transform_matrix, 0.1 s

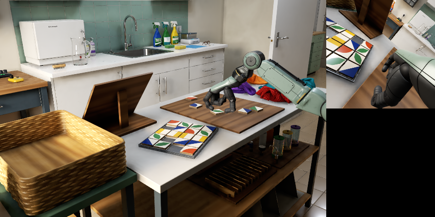R 503 215 58, -2 4 -100, 91 42 0, 30, tips 21 22 130, 22 90 132, 8 52 90, -13 49 80. Base. Camera -402 1029 488, 82 -48 -32, -51 -86 -2
matrix: -0.420 0.907 -0.018 0.503 0.906 0.420 0.044 0.215 0.047 0.002 -0.999 0.058; gripper: 0.030; thumb: 0.021 0.022 0.130; index: 0.022 0.090 0.132; middle: 0.008 0.052 0.090; ring: -0.013 0.049 0.080
base: 0.000 0.000 0.000

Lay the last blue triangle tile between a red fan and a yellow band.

matrix: -0.388 0.921 -0.011 0.511 0.921 0.388 0.026 0.165 0.028 0.000 -1.000 0.058; index: 0.022 0.091 0.132; middle: 0.008 0.052 0.089
